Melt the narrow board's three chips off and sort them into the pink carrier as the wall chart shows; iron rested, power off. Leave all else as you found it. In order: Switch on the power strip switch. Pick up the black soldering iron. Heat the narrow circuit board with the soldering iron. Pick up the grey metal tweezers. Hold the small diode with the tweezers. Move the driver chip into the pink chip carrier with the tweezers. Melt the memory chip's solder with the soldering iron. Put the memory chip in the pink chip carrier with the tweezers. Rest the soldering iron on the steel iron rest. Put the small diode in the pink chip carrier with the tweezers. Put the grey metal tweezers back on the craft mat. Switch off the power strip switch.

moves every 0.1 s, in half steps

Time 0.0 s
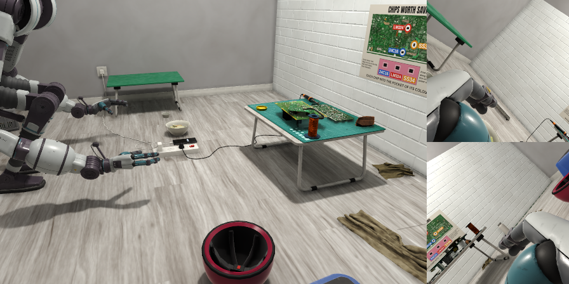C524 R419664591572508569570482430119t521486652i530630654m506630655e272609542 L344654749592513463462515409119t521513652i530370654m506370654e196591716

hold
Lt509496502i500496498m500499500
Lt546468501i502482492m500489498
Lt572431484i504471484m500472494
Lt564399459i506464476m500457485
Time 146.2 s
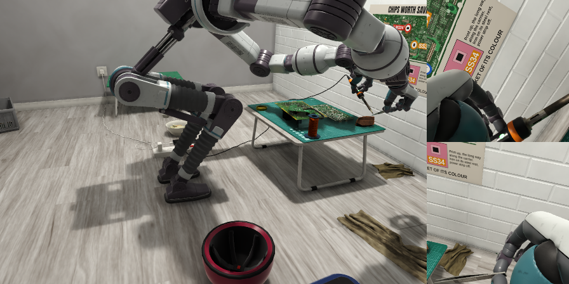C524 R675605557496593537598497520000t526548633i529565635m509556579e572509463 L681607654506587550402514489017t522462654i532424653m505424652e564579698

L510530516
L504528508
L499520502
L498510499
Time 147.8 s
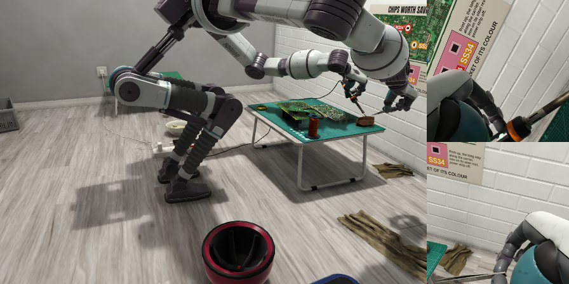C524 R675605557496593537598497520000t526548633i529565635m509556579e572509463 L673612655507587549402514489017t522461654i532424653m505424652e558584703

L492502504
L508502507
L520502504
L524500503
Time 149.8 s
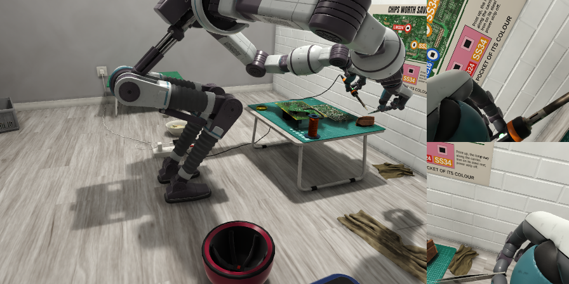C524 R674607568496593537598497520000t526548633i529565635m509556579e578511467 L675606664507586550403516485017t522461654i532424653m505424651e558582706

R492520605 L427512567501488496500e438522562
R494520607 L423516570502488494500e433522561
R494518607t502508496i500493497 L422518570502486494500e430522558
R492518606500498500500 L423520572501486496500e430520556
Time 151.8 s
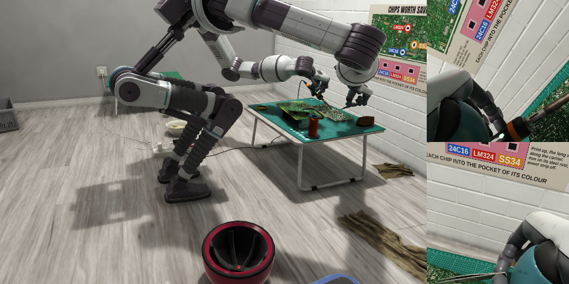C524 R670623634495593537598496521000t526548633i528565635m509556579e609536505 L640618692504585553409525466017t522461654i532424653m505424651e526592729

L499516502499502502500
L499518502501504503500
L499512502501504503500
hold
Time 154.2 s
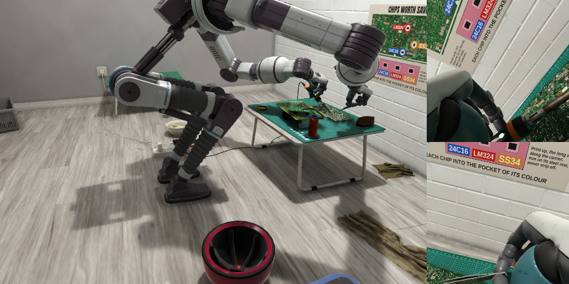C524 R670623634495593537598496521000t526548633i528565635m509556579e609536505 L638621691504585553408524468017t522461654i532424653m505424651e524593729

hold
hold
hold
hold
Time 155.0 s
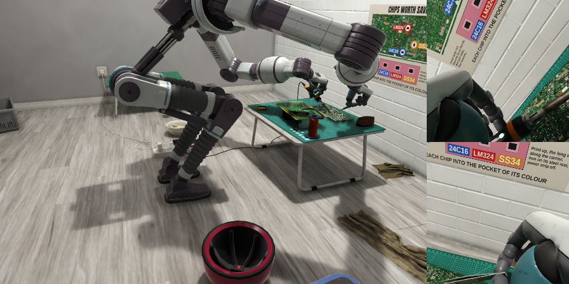C524 R670623634495593537598496521000t526548633i528565635m509556579e609536505 L638621691504585553408524468017t522461654i532424653m505424651e524593729

hold
hold
hold
hold
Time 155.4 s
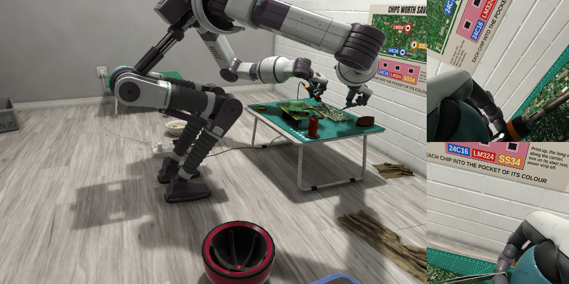C524 R670623634495593537598496521000t526548633i528565635m509556579e609536505 L638621691504585553408524468017t522461654i532424653m505424651e524593729

hold
hold
hold
L503494499
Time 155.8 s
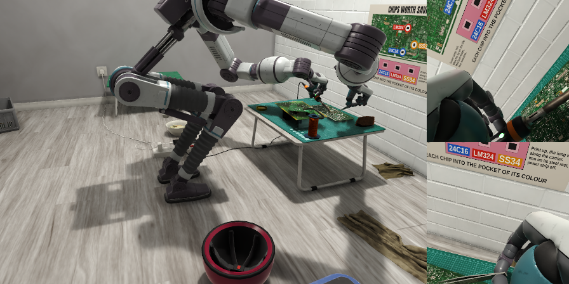C524 R670623634495593537598496521000t526548633i528565635m509556579e609536505 L638621691504585553408524468017t522461654i532424653m505424651e524593729

L503490499
L491490495
L481496494e491498508
L484504497
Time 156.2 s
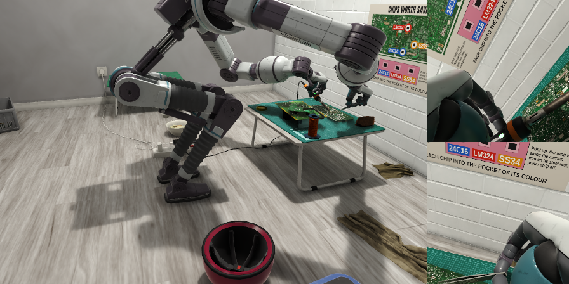C524 R670623634495593537598496521000t526548633i528565635m509556579e609536505 L636620690504585553408524468017t522461654i532424653m505424651e524593730

L494508500
L500510500
L504502501
L506498502
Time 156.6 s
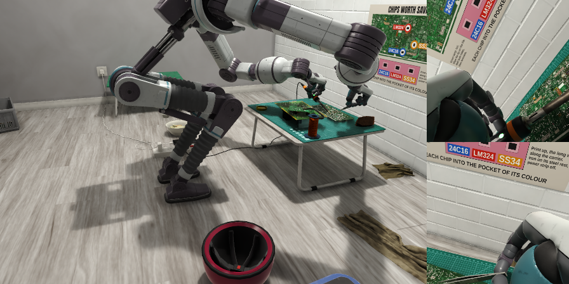C524 R670623634495593537598496521000t526548633i528565635m509556579e609535505 L636621690504585553408524468017t522461654i532424653m505424651e523593730

hold
L504500501
L504500501
hold
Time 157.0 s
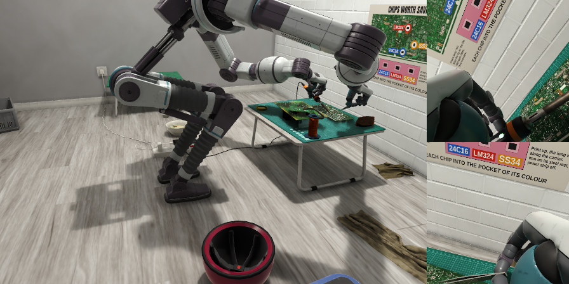C524 R670623634495593537598496521000t526548633i528565635m509556579e609535505 L637621690504585553408524468017t522461654i532424653m505424651e524593730

hold
hold
hold
hold
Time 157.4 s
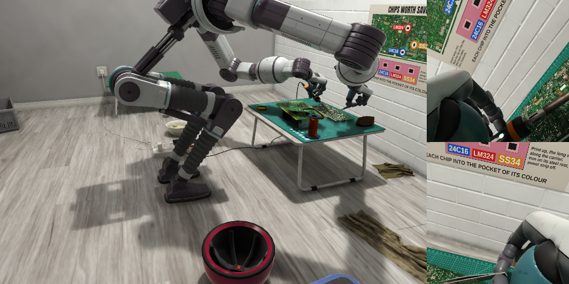C524 R670623634495593537598496521000t526548633i528565635m509556579e609535505 L637621690504585553408524468017t522461654i532424653m505424651e524593730

hold
hold
hold
L502498501
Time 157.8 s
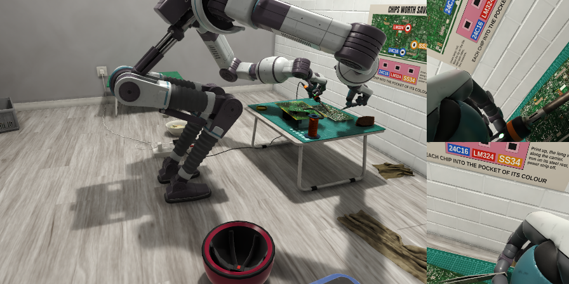C524 R670623634495593537598496521000t526548633i528565635m509556579e609535505 L637621690504585553408524468017t522461654i532424653m505424651e524593730

hold
L504498499
L504500499
L504500501
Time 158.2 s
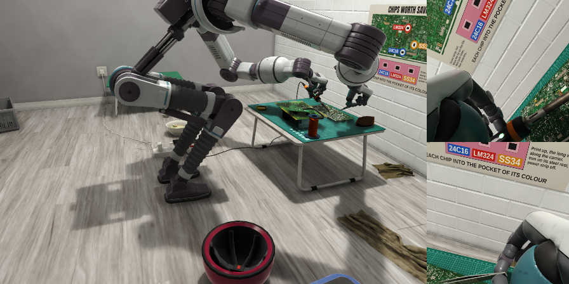C524 R670623634495593537598496521000t526548633i528565635m509556579e609535505 L638621690504585553408524468017t522461654i532424653m505424651e524592729

L504500501
hold
hold
hold
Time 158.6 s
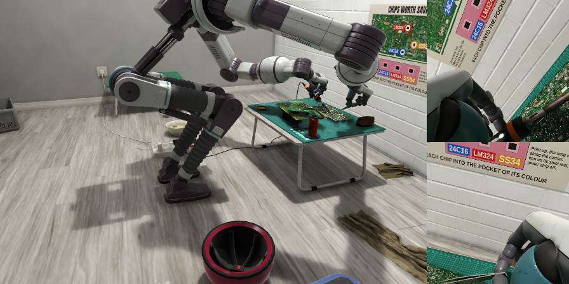C524 R670623634495593537598496521000t526548633i528565635m509556579e609535505 L638621691504585553408524468017t522461654i532424653m505424651e524592729

L500498500
L498496499
L499494497
L497492497
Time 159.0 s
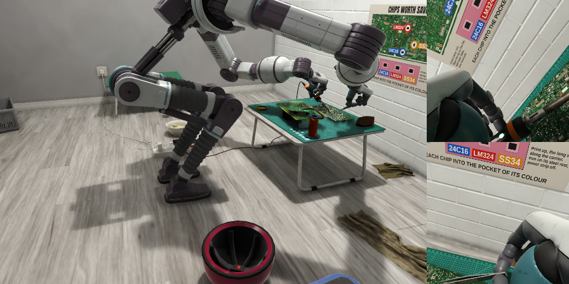C524 R670623634495593537598496521000t526548633i528565635m509556579e609535505 L638620691504585553408524468017t522461654i532424653m505424651e524592729

L498488499
L498490499
hold
hold
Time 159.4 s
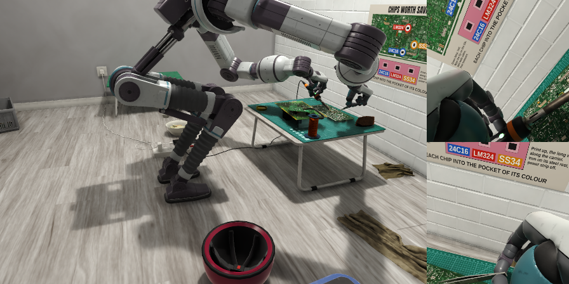C524 R670623634495593537598496521000t526548633i528565635m509556579e609535505 L637619690504585553408524468017t522461654i532424653m505424651e525592729

hold
L491498510
L481498521
L471498533e470492535
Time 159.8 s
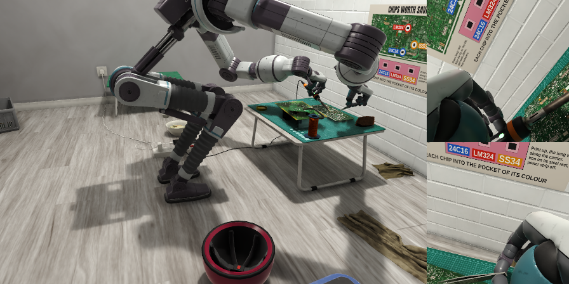C524 R670623634495593537598496521000t526548633i528565635m509556579e609535505 L636619692504585553408524468017t522461654i532424653m505424651e522592731

L470502537e468490536
L479508527
L490514512
L497510503
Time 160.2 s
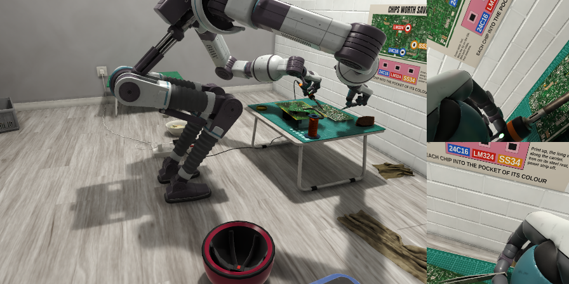C524 R670623634495593537598496521000t526548633i528565635m509556579e609536505 L631620698504585553408524468017t522461654i532424653m505424651e517591736

hold
hold
hold
hold
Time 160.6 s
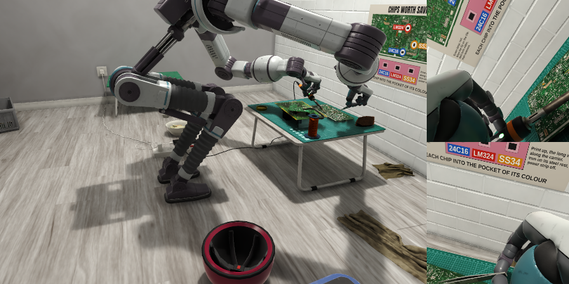C524 R670623634495593537598496521000t526548633i528565635m509556579e609536505 L631621698504585553408524468017t522461654i532424653m505424651e517591736

L496500499
hold
L494498498
hold
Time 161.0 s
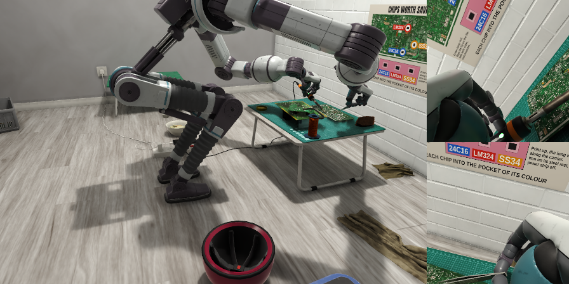C524 R670623634495593537598496521000t526548633i528565635m509556579e609536505 L630621698504585553408524468017t522461654i532424653m505424651e517591736

hold
hold
L500500500
hold
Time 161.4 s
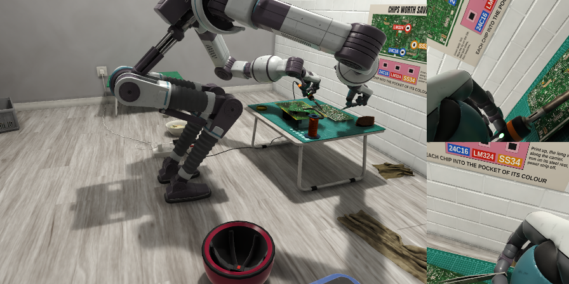C524 R670623634495593537598496521000t526548633i528565635m509556579e609536505 L630621698504585553408524468017t522461654i532424653m505425651e516591736

hold
hold
hold
Rt501507496i501492495
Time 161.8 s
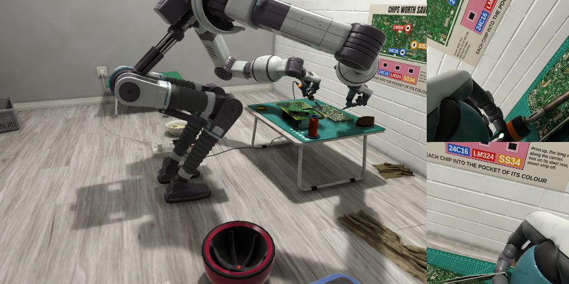C524 R670623634495593537598496521000t526548633i528565635m509556579e609536505 L630621698504585553408524468017t522461654i532424653m505425651e516591736

hold
hold
hold
hold
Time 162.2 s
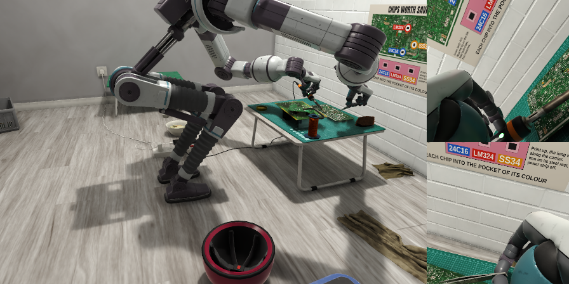C524 R670623634495593537598496521000t525548633i528565635m509556579e609536505 L630621698504585553408524468017t522461654i532424653m505425651e516591736

hold
hold
hold
hold
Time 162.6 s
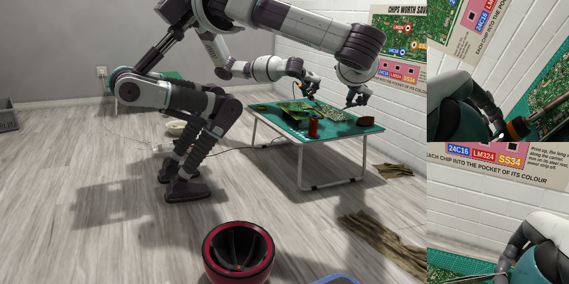C524 R670623634495593537598496521000t525548633i528565635m509556579e609536505 L630621698504585553408524468017t522461654i532424653m505425651e516591736

hold
hold
hold
hold
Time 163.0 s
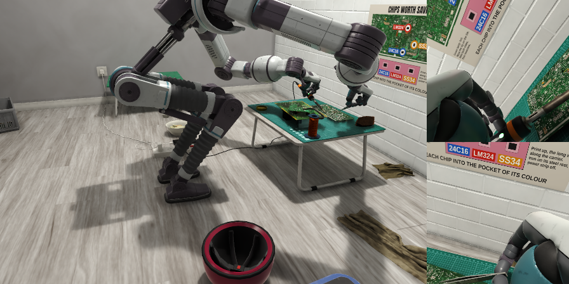C524 R670623634495593537598496521000t525548633i528565635m509556579e609536505 L630621698504585553408524468017t522461654i532424653m505425651e516591736

hold
hold
hold
hold
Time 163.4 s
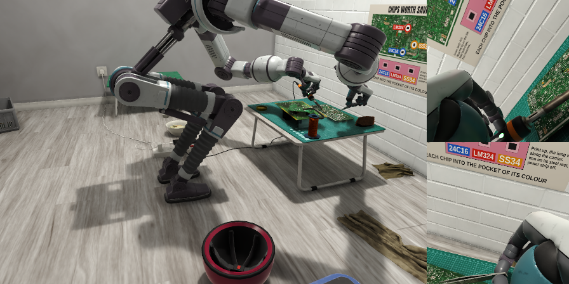C524 R670623634495593537598496521000t525548633i528565635m509556579e609536505 L630621698504585553408524468017t522461654i532424653m505425651e516591736

L500498500
L503492499
L503488499
L493490496
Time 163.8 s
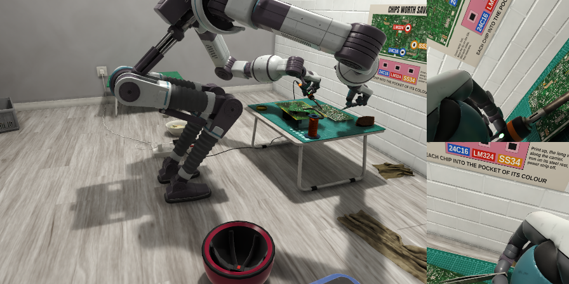C524 R670623634495593537598496521000t525548633i528565635m509556579e609536505 L631620697504585553408524468017t522461654i532424653m505424651e517591736

L483498495
L484506497
L494510500
hold
